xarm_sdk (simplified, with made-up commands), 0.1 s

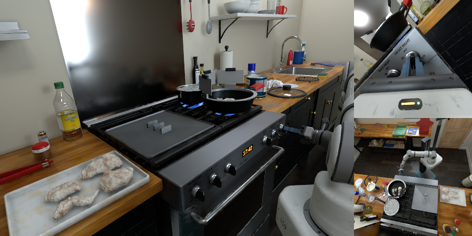R -115 -647 862, 70 -72 0, -55 -54 -64, 12. Base. Camera 387 345 1331, 5 -93 -35, -100 -2 -7
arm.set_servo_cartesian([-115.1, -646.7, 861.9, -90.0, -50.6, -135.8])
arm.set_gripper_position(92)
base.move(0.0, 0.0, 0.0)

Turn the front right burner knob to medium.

arm.set_servo_cartesian([-115.5, -647.5, 862.9, -89.9, -50.6, -136.3])
arm.set_gripper_position(223)
